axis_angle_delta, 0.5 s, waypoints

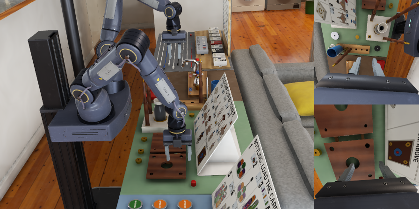R 411 -280 60, 0 0 -100, 100 -1 0, 75. L 392 206 317, -1 0 -100, -100 2 1, 34. Base. Camera 474 -1479 933, -10 88 -46, 99 7 -7

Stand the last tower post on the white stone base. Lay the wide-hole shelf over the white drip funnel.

right position: 0.0 0.0 -0.3; rotation: 0.86 0.52 -0.01 0.1
left position: 12.7 4.7 -1.5; rotation: 0.30 -0.30 0.90 1.1
base: 0.0 0.0 0.0
